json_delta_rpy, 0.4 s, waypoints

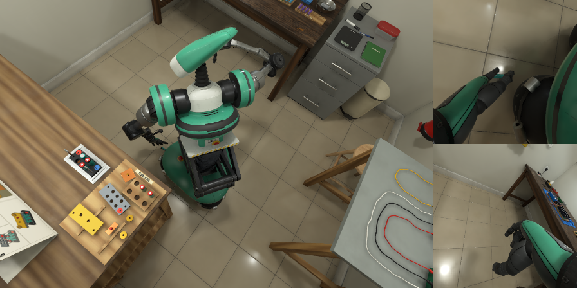R 471 -169 792, -3 0 -100, 100 6 -3, 46, tips 15 5 124, 15 89 126, 6 44 74, -10 40 66, -21 39 60. L 225 253 145, -79 -12 -60, -61 32 73, 46, tips 68 -87 87, 34 -144 96, 6 -154 102, -23 -148 93, -49 -124 82. Base. Camera -439 280 1798, 33 -26 -91, -34 -93 14

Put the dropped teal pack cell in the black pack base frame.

{"right": {"position": {"x": 0.1, "y": 0.0, "z": -0.2}, "grip": 0.47, "thumb": {"thumb_x": 0.0, "thumb_y": -0.1, "thumb_z": 0.0}, "middle": {"middle_x": -0.2, "middle_y": 0.0, "middle_z": -0.7}, "ring": {"ring_x": 0.0, "ring_y": 0.0, "ring_z": -0.5}, "little": {"little_x": 0.2, "little_y": 0.0, "little_z": 0.0}}, "left": {"position": {"x": -12.4, "y": -53.8, "z": -29.8}, "rotation": {"roll": 0.0, "pitch": -0.2, "yaw": 27.8}, "grip": 0.49, "thumb": {"thumb_x": -0.1, "thumb_y": 0.0, "thumb_z": 0.0}, "index": {"index_x": 0.7, "index_y": -2.5, "index_z": -3.8}, "middle": {"middle_x": 0.0, "middle_y": -2.5, "middle_z": -3.3}, "ring": {"ring_x": -0.1, "ring_y": 0.3, "ring_z": 0.5}, "little": {"little_x": 0.3, "little_y": -0.2, "little_z": -0.3}}}
